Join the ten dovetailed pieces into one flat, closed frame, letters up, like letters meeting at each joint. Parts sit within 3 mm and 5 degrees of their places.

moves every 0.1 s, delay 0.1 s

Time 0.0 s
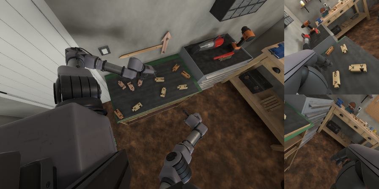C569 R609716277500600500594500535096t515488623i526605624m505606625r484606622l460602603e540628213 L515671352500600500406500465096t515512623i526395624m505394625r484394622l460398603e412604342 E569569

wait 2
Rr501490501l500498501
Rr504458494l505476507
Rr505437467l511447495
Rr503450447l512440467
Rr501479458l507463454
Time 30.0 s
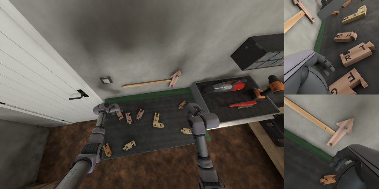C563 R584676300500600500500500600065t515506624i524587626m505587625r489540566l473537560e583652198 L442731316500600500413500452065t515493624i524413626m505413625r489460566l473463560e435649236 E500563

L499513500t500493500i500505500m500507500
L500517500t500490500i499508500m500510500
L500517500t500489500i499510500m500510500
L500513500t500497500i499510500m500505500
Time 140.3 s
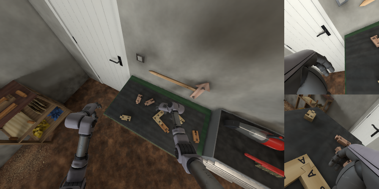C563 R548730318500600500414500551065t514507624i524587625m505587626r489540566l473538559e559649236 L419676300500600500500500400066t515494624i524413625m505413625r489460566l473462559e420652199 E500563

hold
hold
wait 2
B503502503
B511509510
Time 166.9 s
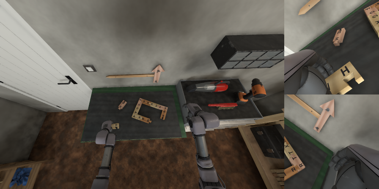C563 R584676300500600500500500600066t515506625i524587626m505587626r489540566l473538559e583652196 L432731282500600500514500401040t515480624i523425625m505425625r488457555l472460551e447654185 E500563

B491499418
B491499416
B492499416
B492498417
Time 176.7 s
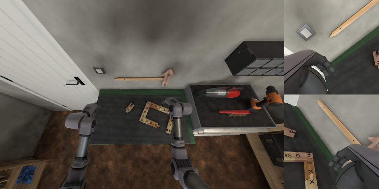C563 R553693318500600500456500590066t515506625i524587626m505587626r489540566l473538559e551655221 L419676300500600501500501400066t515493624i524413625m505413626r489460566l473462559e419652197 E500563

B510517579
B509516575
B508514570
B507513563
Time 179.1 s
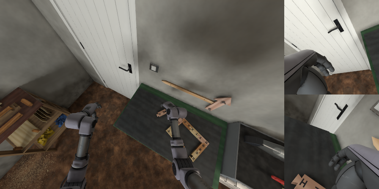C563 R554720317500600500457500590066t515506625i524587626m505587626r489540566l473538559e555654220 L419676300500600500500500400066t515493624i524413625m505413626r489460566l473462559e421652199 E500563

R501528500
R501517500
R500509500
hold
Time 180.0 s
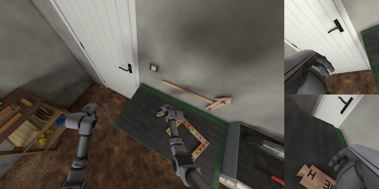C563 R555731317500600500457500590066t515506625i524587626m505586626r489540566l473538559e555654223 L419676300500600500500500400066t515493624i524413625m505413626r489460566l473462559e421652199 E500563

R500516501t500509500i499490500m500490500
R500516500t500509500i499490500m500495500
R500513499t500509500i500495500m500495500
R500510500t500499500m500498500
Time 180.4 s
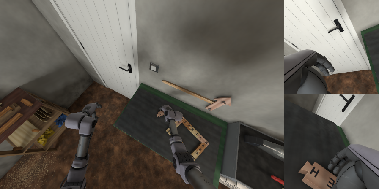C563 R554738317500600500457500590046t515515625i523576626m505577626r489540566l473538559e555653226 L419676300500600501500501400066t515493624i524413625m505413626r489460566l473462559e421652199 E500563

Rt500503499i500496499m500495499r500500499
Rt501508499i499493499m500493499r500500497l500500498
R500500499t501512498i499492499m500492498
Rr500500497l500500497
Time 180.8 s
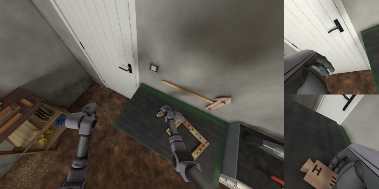C563 R554739317500600500457500590040t515517625i523572625m505572625r489540564l473538558e555653227 L419676300500600500500500400066t515493624i524413625m505413626r489460566l473462559e421652199 E500563

Rt501512498i499493499m500493499r500500497
Rl500500498
Rr500500497l500500498
Rt500511498m500494498l500500498
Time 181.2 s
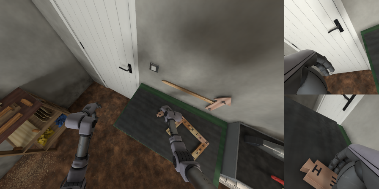C563 R554739317500600500457500590040t515517624i523571625m505571626r489540561l473538555e555653226 L419676300500600500500500400066t515493624i524413625m505413626r489460566l473462559e421652199 E500563

R500497500t500510499i500495499m500495498r500501497l500501498
R500493500t500509499i500496499m500496498l500501498
R500486500t501508499m500496499r500501498
R500482500r500501499l500501499
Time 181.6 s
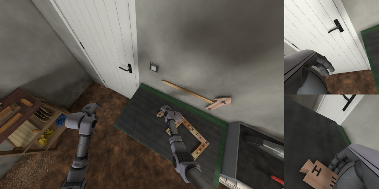C563 R554737317500600500457500590040t514516624i523571625m505571625r488541557l473538553e555653225 L419676300500600500500500400066t515493624i524413625m505413626r489460566l473462559e421652199 E500563

R500482501t501511498r500501499l500501499
R500486500i500495499r500501499
R500492500m500495498l500501499
R500497500t501512499i500494499m500494498
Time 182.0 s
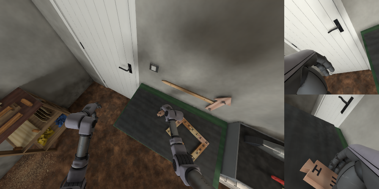C563 R554731317500600500457500590040t515517624i523571625m505571626r488543556l472539552e555654222 L419676300500600500500500400066t515493624i524413625m505413626r489460566l473462559e420652199 E500563

hold
hold
hold
Rt501511498
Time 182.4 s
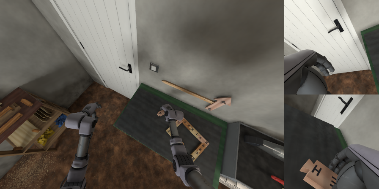C563 R554731317500600500457500590040t515517625i523571625m505571625r488543556l472540551e555654222 L419676300500600500500500400066t515493624i524413625m505413626r489460566l473462559e421652199 E500563

Rt501510499m500495499
R501500500t500509499i500495499
hold
Rm500496499
Rt501509499i500496500
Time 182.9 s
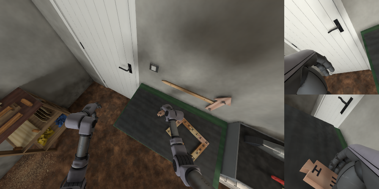C563 R555731317500600500457500590040t514516625i523571625m505571625r488543556l472540551e555654222 L419676300500600500500500400066t515493624i524413625m505413626r489460566l473462559e421652199 E500563

R500499499
R504498492500495500500
R509496483500489500500t501507499i500496499r500500501l500500501
R516493470500482500500t501506499i500497499m500497499l500499501
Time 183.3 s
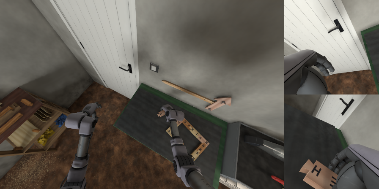C563 R556730314500600500451500587040t515516625i523571626m505571625r488543556l472540551e558655219 L419676300500600500500500400066t515493624i524413625m505413626r489460566l473462559e421652199 E500563

R519490461500477500500t500505499r500499502l500499502
R523490453499472500500t500506499r500499503l500499502
R524491451499470501500t500511499i500495499m500495499r500499502l500500501
R526492450499468501500t501514498r500500499l500500499
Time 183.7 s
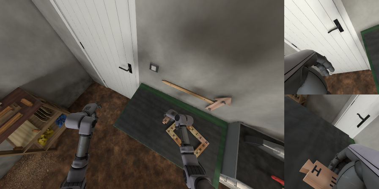C563 R565726296501600500423500563040t515516624i523571625m505571625r488542559l473539553e572655207 L419676300500600500500500400066t515493624i524413625m505413626r489460566l473462559e420652199 E500563

R526495449499468501500i500494499m500494498r500501498l500501498
R526497449499468501500t501512499r500501498
R525499449499469501500t501511499m500494498
R526501448500468500500
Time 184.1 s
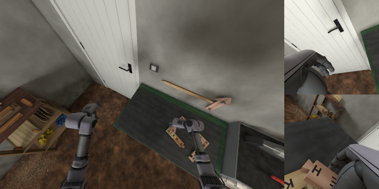C563 R575724276500600500403500523040t515516624i523571625m505571625r488543557l472540551e587651198 L419676300500600500500500400066t515493624i524413625m505413626r489460566l473462559e420652199 E500563

R526503448500469500500t501509499i500496499m500496499r500500499l500500499
R526505449499469500500
R526508450499469500500t501508499i500497499
R525511451499469500500r500500501l500500501
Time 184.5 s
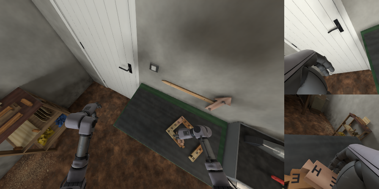C563 R585726255500600501402501480040t515516624i523571625m505571625r488542556l472540551e596646191 L419676300500600500500500400066t515493624i524413625m505413626r489460566l473462559e420652199 E500563

R524512452499471500500i500496500
R520512460499476500500t501511499i500495500m500495499
R517511467499480500500t501512498i500494499r500500499
R511508478499486500500t501510499i500495499l500500499
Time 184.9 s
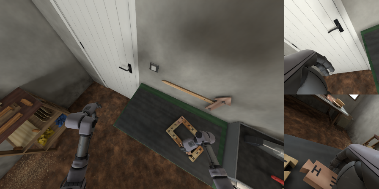C563 R594731238500600501415500447040t515517624i523571626m505571626r488543557l472540552e597644186 L419676300500600500500500400066t515493624i524413625m505413626r489460566l473462559e420652199 E500563

R507505485499490500500t500508499i500496499m500496499
R504502493t500506499i500497499r500500501l500500501
R502501497t500505500m500497499r500500502
Rr500499503l500499502
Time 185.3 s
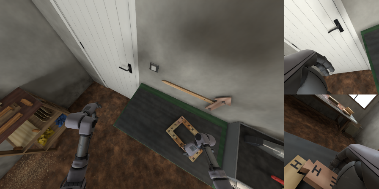C563 R596732234499600500421499439041t515516624i523571625m505571626r488542557l472540552e597644185 L419676300500600500500500400066t515493624i524413625m505413626r489460566l473462559e421652199 E500563

Rt501510499i500496500m500496499r500499501
Rt501512498i500496499m500495498r500500499l500500499
Rt501512498i500495499r500501498
Rt501508499m500495499
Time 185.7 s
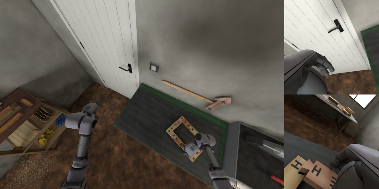C563 R596732234500600500420500439040t515517624i523571625m505571625r488542557l472540552e597644185 L419676300500600500500500400066t515493624i524413625m505413626r489460566l473462559e421652199 E500563

R500502500500499500500t501509499
R500504500t501511499m500494499
R499506500
R499506501t500510499
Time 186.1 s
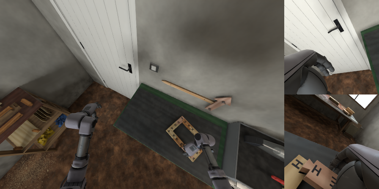C563 R596734234500600500421499439040t515516625i523571625m505571626r488543557l472540552e596645186 L419676300500600500500500400066t515493624i524413625m505413626r489460566l473462559e421652199 E500563

R500506500t500509499m500495499
R500505500t500508499i500496500m500496499
R500504500t500507499r500500501l500500501
Rt501506499r500499502
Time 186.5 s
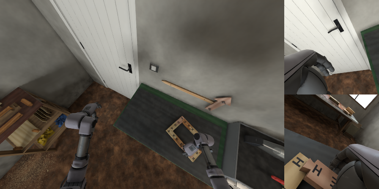C563 R596736234500600500421499439040t514516625i523571626m505571626r488543557l472540552e594646187 L419676300500600500500500400066t515493624i524413625m505413626r489460566l473462559e421652199 E500563

Rt501505499i500497499l500499502
Rm500497499r500499503l500499502
R500500500t500505500l500499502
R500502500t500510499i500496499m500496498
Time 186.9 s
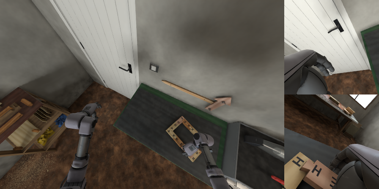C563 R596736234500600500421499439041t515515624i523571625m505571626r488541560l473539554e594646187 L419676300500600500500500400066t515493624i524413625m505413626r489460566l473462559e421652199 E500563

R500504500t501515498i500495499m500494498r500500499l500500499
R500505500i500495499r500501497l500501498
R500506500i500494499
R500506500t501513498r500501498l500501498
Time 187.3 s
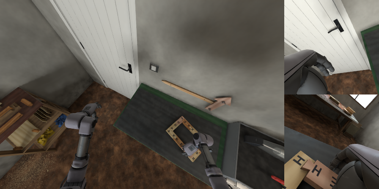C563 R596738234500600500421499439040t515516624i523571625m505571625r488542558l472539553e593647188 L419676300500600500500500400066t515493624i524413625m505413626r489460566l473462559e421652199 E500563

R500505500t501512498i500495499r500501498
R500503500
R500502500t501511499m500495499
hold
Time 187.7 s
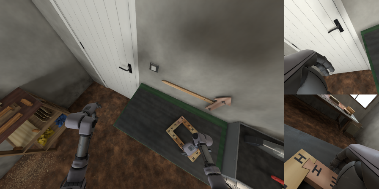C563 R596740234500600500421499439040t515516624i523571625m505571625r488543556l472540551e592647189 L419676300500600500500500400066t515493624i524413625m505413626r489460566l473462559e421652199 E500563

hold
Rt501508500i500496500m500496499
R500499500t500503500i500499500m500499500
Rt500500499i500500499m500501500
R500497500t500499500i500501500
R500489500t500499500i500501500m500501500
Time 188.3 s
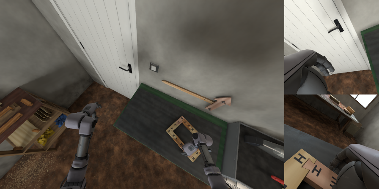C563 R596739234500600500421500439042t514515624i523572625m505572626r488543556l472540551e593647189 L419676300500600500500500400066t515493624i524413625m505413626r489460566l473462559e421652199 E500563

R499480501t500499500i500501500m500501500
R494472508t500498500i500503500m500503500
R486470519t500495500i501509500m500509500r500498504l500499503
R477479532t500492500i501511500m500511500r500497506l500498505
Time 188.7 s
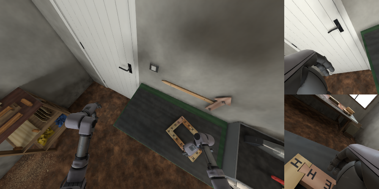C563 R594730236500600500421500439047t514513624i523574625m505575626r488543556l472540552e596645186 L419676300500600500500500400066t515493624i524413625m505413626r489460566l473462559e420652199 E500563

R469491541500499500500t501492500i501511500m500511500r500497507l501498505
R466500545t501496500r500499506l500499504
R467504544t500499500l500500503
R472507537t500501500
